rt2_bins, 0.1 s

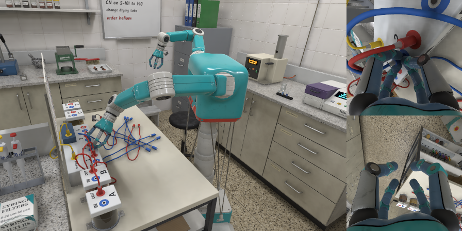R 330 -443 245, 29 0 -96, 1 100 0, 34, tips 0 -24 124, 24 0 123, 0 24 123, -24 0 123. L 615 350 83, 47 49 -73, 19 -87 -46, 3, tips 0 1 119, 14 0 121, 0 -15 121, -6 0 121. Base. Camera 366 1202 649, -10 -89 -44, -99 10 4

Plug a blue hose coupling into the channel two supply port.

0 128 128 128 128 128 128 186 128 128 128 128 128 128 128 128 128 128 128 128 128 128 128 128 128 128 255 128 128 128 128 128 128 128 128 128 128 128 128 128 128 128
